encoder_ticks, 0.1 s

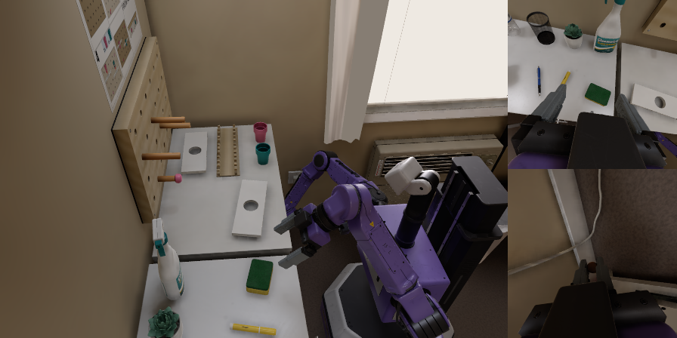R joints 106 64 12 91 53 55 32, 346 -593 142, -11 -47 -88, 5 88 -47, 18. L joints 159 26 76 62 -29 -119 75, 491 185 953, 71 0 -71, 0 -100 0, 94. Torso joints 194. Base. Camera 586 750 1723, -4 -74 -67, -100 6 -2
3258,2778,2188,3081,2653,2676,2411,18,3855,2349,2908,2758,1717,689,2901,94,194,0,0,2048

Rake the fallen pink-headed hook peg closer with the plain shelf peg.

3267,2751,2145,3090,2586,2663,2368,0,3855,2350,2908,2759,1717,689,2901,94,194,0,0,2048
